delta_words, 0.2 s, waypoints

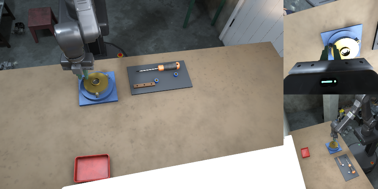R -203 680 443, 0 100 0, 100 0 6, 15. Base. Camera 750, 5 88 47, 100 -6 0

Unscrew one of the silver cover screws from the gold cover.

R left 1 cw 29 B500500500
